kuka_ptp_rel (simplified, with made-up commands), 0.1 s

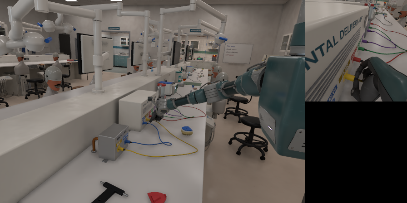R joints 50 58 -71 47 34 -39 120, 607 -640 897, 51 0 -86, 0 -100 0, 0, tips 17 37 105, 20 55 110, 6 45 63, -10 43 56, -22 41 51. Torso joints 818. Base. Camera 272 523 1385, 26 -93 -27, -96 -29 6

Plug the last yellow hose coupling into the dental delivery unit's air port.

PTP_REL {A1 -0.10, A2 0.21, A3 0.02, A4 0.32, A5 -0.06, A6 -0.06, A7 0.16}
GRIP(0.1)
SET_thumb({thumb_x -0.3, thumb_y -3.2, thumb_z 2.5})
SET_index({index_x -0.8, index_y 3.6, index_z 1.0})
SET_middle({middle_x 0.0, middle_y 0.0, middle_z 1.0})
SET_ring({ring_x 0.1, ring_y -0.5, ring_z 1.1})
